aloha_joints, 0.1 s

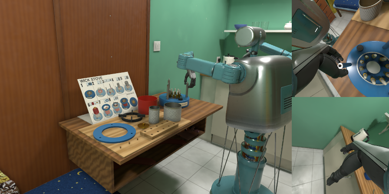R joints 73 99 -38 113 78 -85 44, 424 -521 283, 0 0 -100, 88 -48 0, 96, tips 15 -12 123, 21 106 124, 4 106 125. L joints 108 15 -93 73 110 -100 -123, 531 87 168, 37 -2 -93, 93 -3 37, 33, tips 15 -22 124, 21 -70 125, 4 -71 126. Torso joints 241. Base. Camera -561 1283 538, 77 -56 -29, -58 -81 2
[1.889, 0.263, -1.616, 1.274, 1.917, -1.743, -2.148, 0.34, 0.015, -0.022, 0.124, 0.021, -0.070, 0.125, 0.004, -0.071, 0.126, 1.275, 1.722, -0.662, 1.974, 1.355, -1.475, 0.764, 1.00, 0.015, -0.012, 0.123, 0.021, 0.106, 0.124, 0.004, 0.106, 0.125, 0.241, 0.000, 0.000, 0.000]

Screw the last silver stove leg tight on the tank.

[1.888, 0.287, -1.621, 1.274, 1.956, -1.634, -1.707, 0.34, 0.016, -0.022, 0.124, 0.021, -0.070, 0.125, 0.004, -0.071, 0.126, 1.274, 1.721, -0.663, 1.974, 1.353, -1.474, 0.765, 1.00, 0.015, -0.012, 0.123, 0.021, 0.106, 0.124, 0.004, 0.106, 0.125, 0.242, 0.000, 0.000, 0.000]
